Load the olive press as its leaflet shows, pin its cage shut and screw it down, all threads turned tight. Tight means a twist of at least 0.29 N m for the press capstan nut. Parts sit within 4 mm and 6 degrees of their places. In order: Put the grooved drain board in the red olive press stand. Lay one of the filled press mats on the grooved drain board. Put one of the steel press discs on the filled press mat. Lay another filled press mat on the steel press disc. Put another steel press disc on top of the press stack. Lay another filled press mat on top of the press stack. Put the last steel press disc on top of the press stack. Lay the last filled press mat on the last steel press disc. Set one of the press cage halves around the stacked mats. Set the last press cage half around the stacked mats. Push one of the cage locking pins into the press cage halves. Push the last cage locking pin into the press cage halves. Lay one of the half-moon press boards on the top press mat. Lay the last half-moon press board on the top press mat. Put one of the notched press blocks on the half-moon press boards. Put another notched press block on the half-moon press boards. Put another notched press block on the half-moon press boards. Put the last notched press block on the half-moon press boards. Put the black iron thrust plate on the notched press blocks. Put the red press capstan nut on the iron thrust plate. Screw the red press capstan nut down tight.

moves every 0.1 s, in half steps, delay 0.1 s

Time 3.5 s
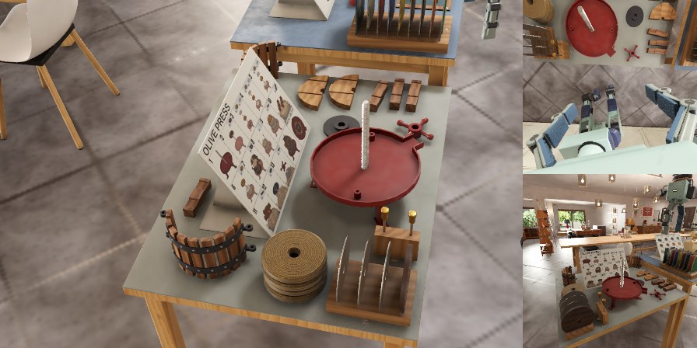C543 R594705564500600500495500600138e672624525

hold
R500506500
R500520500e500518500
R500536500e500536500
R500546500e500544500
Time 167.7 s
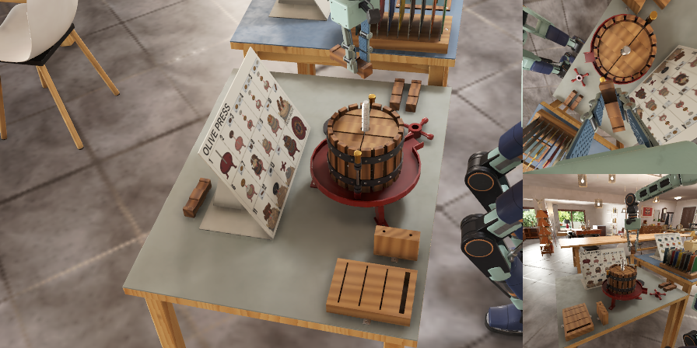C543 R533732572506600506430509430027e613647590

R510478388503446498500
R514504395502450499500
R516532411500458497500
R516556428502466499500
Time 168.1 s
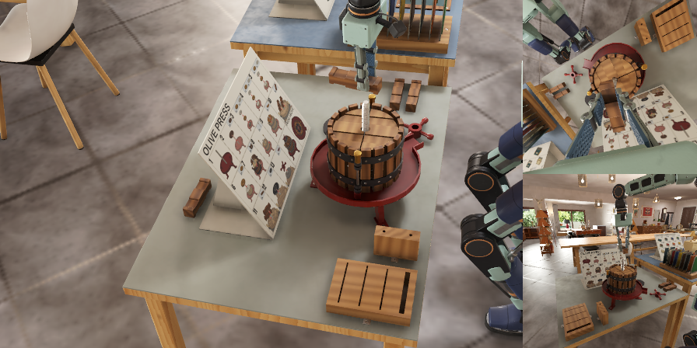C543 R536732549505599511461512409027e610650583

R513582449500476500500
R510592466498484501500
R505580482498490501500
R503556493
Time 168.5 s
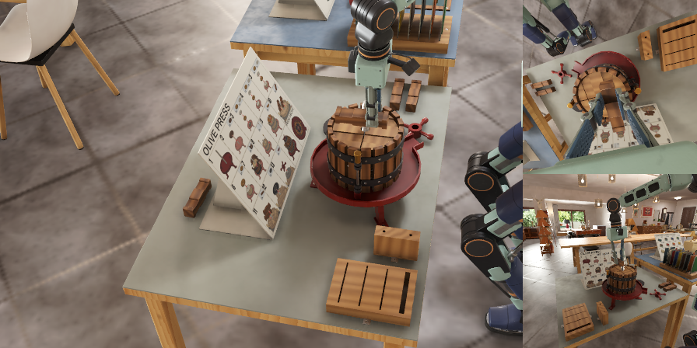C543 R539750541504599512474512404027e607653579

R502528499
hold
R500498500
hold
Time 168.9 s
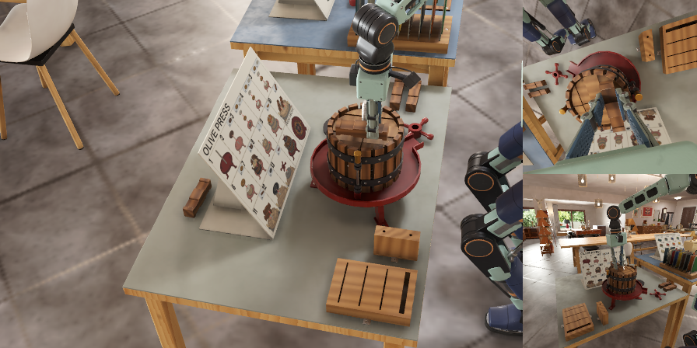C543 R539753541503599511474512404027e606654579

hold
hold
R502506510500500497500
R505514518
R505520514
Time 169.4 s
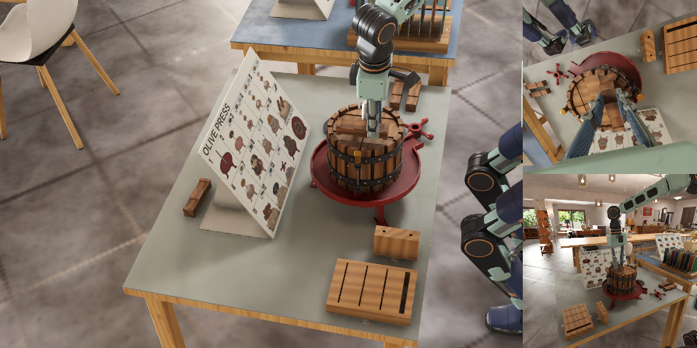C543 R540755543504599512474512404027e606654579

R503520505
R500518500
R500514500
R499508498
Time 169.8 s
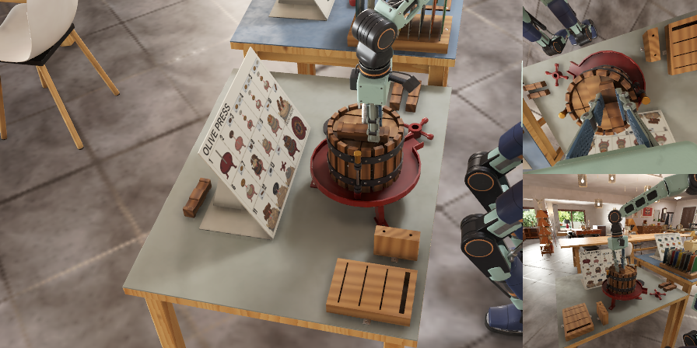C543 R540759543505599512474512404027e605654579

hold
R499500496498498501500
R500500497496498501500
R500500500491500501500
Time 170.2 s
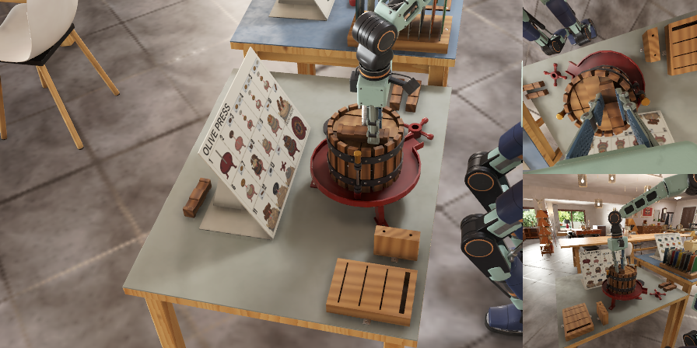C543 R540759543504599510475511404027e605654580

R500502503488500504500
R501504504486500505500
R502504506488500504500
hold
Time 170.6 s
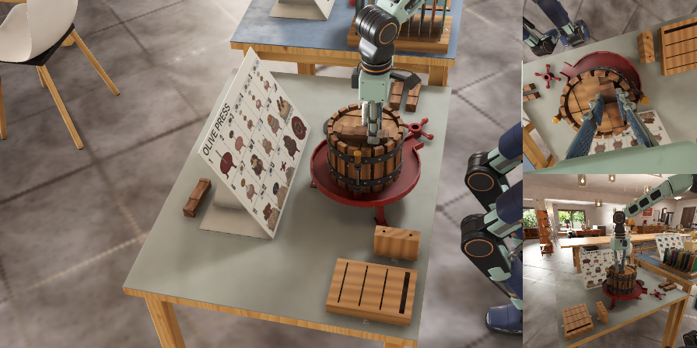C543 R540760544501600501474501403027e607652584

R501502502497502500500
hold
hold
hold
R500500500500500500510
